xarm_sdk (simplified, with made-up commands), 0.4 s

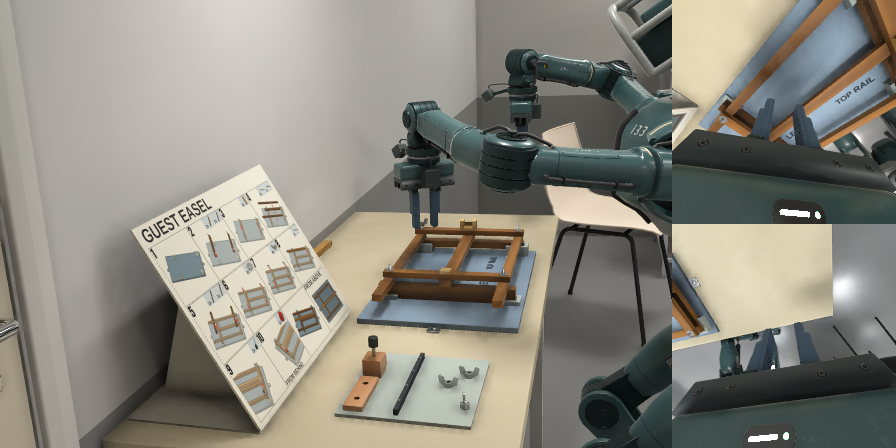R 362 -313 975, 0 -1 -100, -1 -100 1, 30. L 520 107 908, 1 0 -100, -84 -54 0, 27. Base. Camera 214 1632 1323, 30 -92 -26, -95 -29 -6
right.set_servo_cartesian([361.6, -312.9, 974.9, 179.6, 0.2, -0.8])
right.set_gripper_position(228)
left.set_servo_cartesian([519.8, 107.1, 907.5, -179.9, -0.3, -57.3])
left.set_gripper_position(211)
base.move(0.0, 0.0, 0.0)

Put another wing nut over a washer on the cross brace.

right.set_servo_cartesian([361.3, -312.7, 975.4, 179.6, 0.2, -0.8])
left.set_servo_cartesian([494.8, 202.6, 901.4, -179.7, 0.2, -47.3])
